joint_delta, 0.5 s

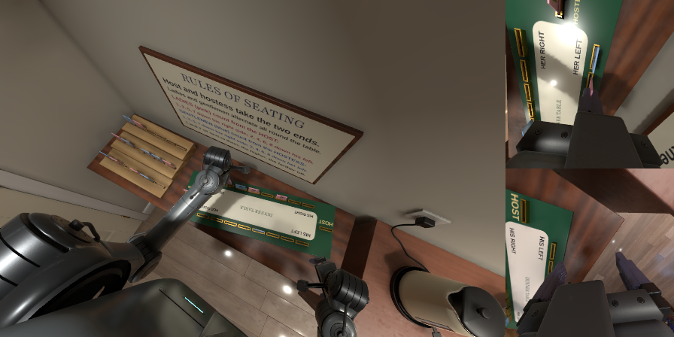R joints -28 13 -17 132 15 -102 49, 252 -204 935, 0 0 -100, -69 -73 0, 94. L joints -11 7 -6 112 24 -102 92, 363 266 902, 0 1 -100, 95 31 0, 2. Torso joints 565. Base. Camera 207 31 1672, 31 20 -93, 55 -84 0

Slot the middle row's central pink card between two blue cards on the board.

R500499501500500500499500 L496487504476502531490498
